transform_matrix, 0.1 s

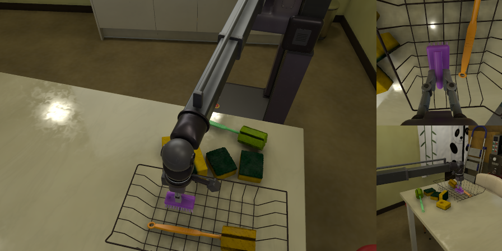R 173 1104 98, 0 3 -100, -4 100 3, 10. Camera 69 1413 801, 16 -61 -77, -97 -25 0
matrix: -0.999 -0.044 0.001 0.173 -0.044 0.998 0.034 1.104 -0.002 0.034 -0.999 0.098; gripper: 0.010

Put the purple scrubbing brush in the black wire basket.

matrix: -0.999 -0.044 0.001 0.172 -0.044 0.998 0.035 1.103 -0.003 0.035 -0.999 0.070; gripper: 0.000
